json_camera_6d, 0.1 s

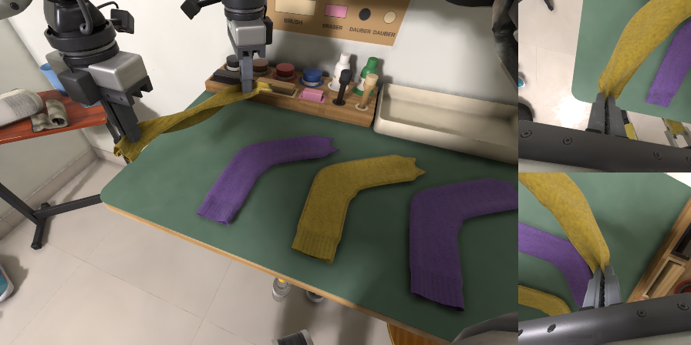R -25 -174 494, -1 67 74, -22 -72 65, 4. L -204 -64 396, 0 67 74, 93 27 -25, 3. Base. Head -15 48. Camera 1149, 0 -67 -74
{"right": {"position": [-0.025, -0.174, 0.494], "rotation": [-0.975, 0.159, -0.153, -0.221, -0.723, 0.654], "gripper": 0.004}, "left": {"position": [-0.204, -0.064, 0.396], "rotation": [0.366, -0.691, 0.624, 0.931, 0.270, -0.247], "gripper": 0.003}, "base": [0.000, 0.000, 0.000], "head": [-0.261, 0.839]}

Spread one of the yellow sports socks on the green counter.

{"right": {"position": [-0.002, -0.177, 0.479], "rotation": [-0.975, 0.160, -0.153, -0.221, -0.721, 0.656], "gripper": 0.006}, "left": {"position": [-0.181, -0.067, 0.379], "rotation": [0.366, -0.690, 0.625, 0.930, 0.271, -0.247], "gripper": 0.004}, "base": [0.000, 0.000, 0.000], "head": [-0.262, 0.839]}
